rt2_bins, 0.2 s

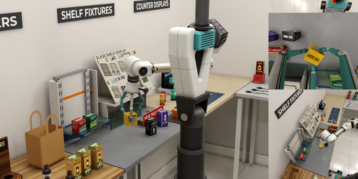R 484 -221 129, 12 -6 -99, 43 90 0, 52, tips 0 -29 199, 29 17 199, -30 17 199. Base. Camera -739 1393 837, 57 -77 -27, -80 -59 -1

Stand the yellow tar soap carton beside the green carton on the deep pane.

0 144 136 139 128 128 156 201 128 128 128 128 128 128 128 128 128 128 128 128
